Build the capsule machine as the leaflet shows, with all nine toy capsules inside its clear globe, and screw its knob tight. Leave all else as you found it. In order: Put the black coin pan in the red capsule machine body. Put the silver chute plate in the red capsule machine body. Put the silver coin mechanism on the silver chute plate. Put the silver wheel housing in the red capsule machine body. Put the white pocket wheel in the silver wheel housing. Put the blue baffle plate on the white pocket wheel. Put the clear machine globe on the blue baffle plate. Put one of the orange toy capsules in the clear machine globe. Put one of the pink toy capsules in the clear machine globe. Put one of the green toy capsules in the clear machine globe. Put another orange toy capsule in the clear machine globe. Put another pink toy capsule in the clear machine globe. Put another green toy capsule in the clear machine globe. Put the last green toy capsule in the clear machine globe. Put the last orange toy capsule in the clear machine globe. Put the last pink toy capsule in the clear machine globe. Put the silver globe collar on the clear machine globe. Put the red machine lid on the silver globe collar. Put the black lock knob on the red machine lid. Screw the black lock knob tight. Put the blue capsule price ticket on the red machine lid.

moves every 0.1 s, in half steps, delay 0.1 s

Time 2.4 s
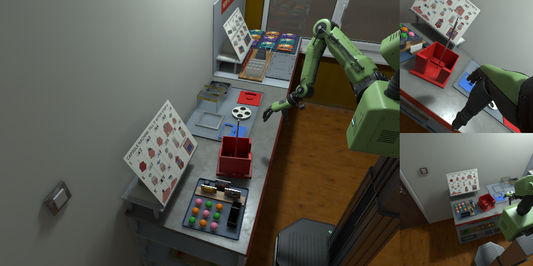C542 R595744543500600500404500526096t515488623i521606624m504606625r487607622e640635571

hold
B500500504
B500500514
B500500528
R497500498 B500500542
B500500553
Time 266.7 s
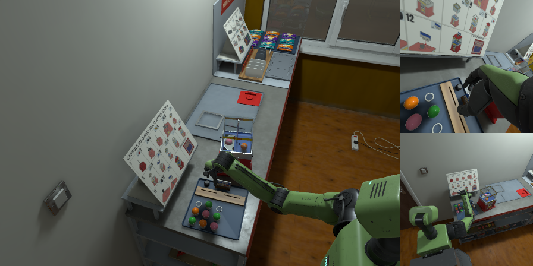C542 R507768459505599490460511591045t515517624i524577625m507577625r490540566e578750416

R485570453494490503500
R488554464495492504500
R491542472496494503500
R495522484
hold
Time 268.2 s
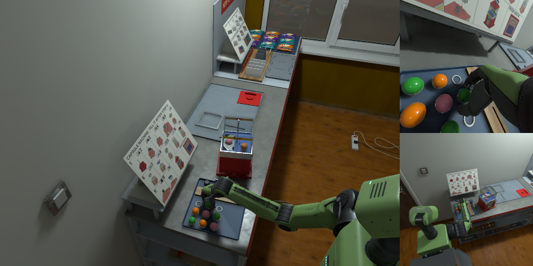C542 R505795449502599485453514587045t515517624i524577625m507577625r490540566e583758407

hold
R500500500t500504500i500496500m500496500
Rt500505500i500495500m500495500
Rt500505500i500495500m500495500
Rt500504500i500495500m500495500
Rt500504500i500495500m500495500
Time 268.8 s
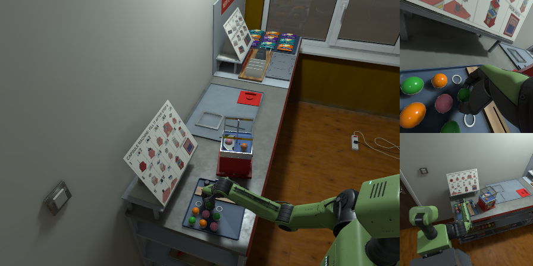C542 R505795449502599485453514587034t515522624i524571625m507571625r490540566e583758407

Rt500504500i499500500m500495500
Rt500500499i499499500m500499500
Rt500504499i499497499m500498499
Rt501509498i500494499m499496498r500500497
Rt501509499i500496499
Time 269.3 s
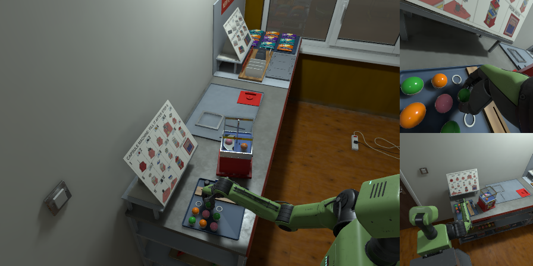C542 R505795449502599485453514587031t515523624i524569625m506569625r490540565e583758407

Rm500497499r500500497
Ri499496499r500500497
hold
Rt500508498r500500497
Rr500501497
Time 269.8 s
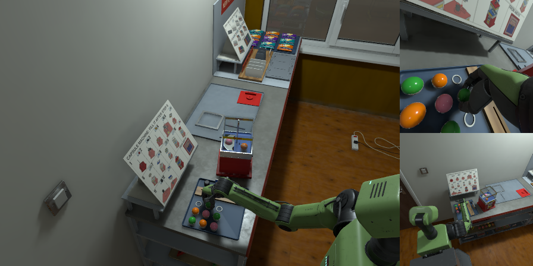C542 R505795449502599485453514587030t515524624i524569625m506569625r490541560e583758407

R502496501500500500500t500509498i500495499
R505484507503502499500m500496499r500501498
R509468517503504499500r500501498
R516446529505506498500i499495499
R522430538508508498500r500501499
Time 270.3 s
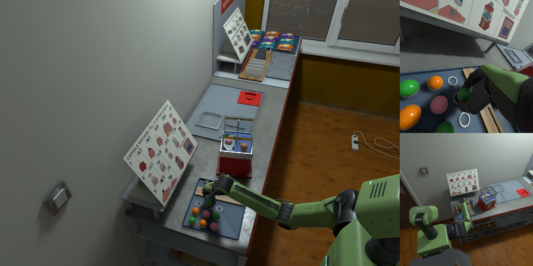C542 R507789452502599488455512589030t514524624i524569625m506569625r490542556e584757410

R527418545511510497500t501510498
R529412546511510497500
R531410547511512497500
R533410548511512497500i499494499m500495499
R534410546511512497500t501511498
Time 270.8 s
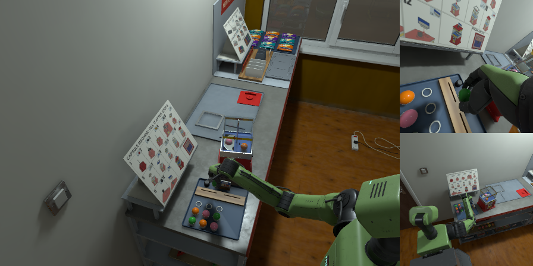C542 R514767465504600497465504593030t514524624i524569625m507569625r490543556e585750421

R534408546513510498500
R535410547513510498500
R536410546513512498500
R537410544512512500500
R539412545512512500500
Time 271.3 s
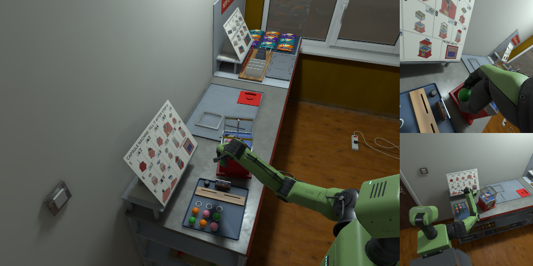C542 R523743477505600508474494596030t514524624i524569625m507569625r490543556e585739432

R541416546510512499500
R543420547510512499500
R543430549508512498500
R548442554506514497500
R554454560505516496500
